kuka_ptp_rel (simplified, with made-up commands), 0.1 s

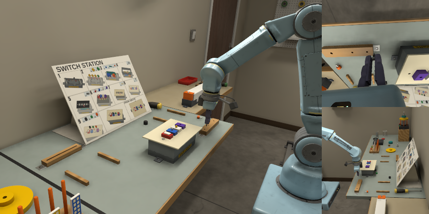R joints -3 9 8 123 -17 56 -14, 423 63 72, 1 0 -100, -19 98 0, 8. Torso joints 404. Camera 125 903 437, 49 -80 -34, -84 -54 5

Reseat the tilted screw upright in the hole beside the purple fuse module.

PTP_REL {A1 0.09, A2 0.50, A3 1.53, A4 -2.02, A5 -0.83, A6 1.77, A7 -8.02}
GRIP(0.3)
